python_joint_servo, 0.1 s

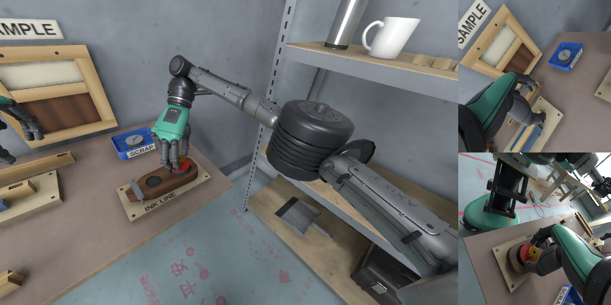R joints 106 0 -84 33 120 -109 -111, 573 2 78, -1 1 -100, -88 48 1, 41, tips 15 19 125, 24 75 125, 6 75 125, -10 40 66, -21 39 59. L joints 99 72 -65 110 72 -78 37, 573 301 158, 0 0 -100, -100 1 0, 60, tips 15 -9 124, 23 -84 126, 6 -84 125, -10 -40 66, -21 -39 59. Torso joints 131. Base. Camera 213 -23 394, 73 -23 -64, -24 -97 7
right.servo_j([1.853, -0.003, -1.466, 0.573, 2.092, -1.906, -1.944])
right.gripper.move(0.041)
right.move_thumb(0.015, 0.019, 0.125)
right.move_index(0.024, 0.075, 0.125)
right.move_middle(0.006, 0.075, 0.125)
right.move_ring(-0.010, 0.040, 0.066)
right.move_little(-0.021, 0.039, 0.059)
left.servo_j([1.729, 1.252, -1.138, 1.928, 1.253, -1.359, 0.647])
left.gripper.move(0.060)
left.move_thumb(0.015, -0.009, 0.124)
left.move_index(0.023, -0.084, 0.126)
left.move_middle(0.006, -0.084, 0.125)
left.move_ring(-0.010, -0.040, 0.066)
left.move_little(-0.021, -0.039, 0.059)
torso.move(0.131)
base.move(0.000, 0.000, 0.000)

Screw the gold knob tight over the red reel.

right.servo_j([1.853, 0.002, -1.468, 0.587, 2.089, -1.900, -1.931])
right.gripper.move(0.040)
right.move_thumb(0.015, 0.020, 0.125)
right.move_middle(0.006, 0.074, 0.125)
left.move_ring(-0.010, -0.040, 0.065)
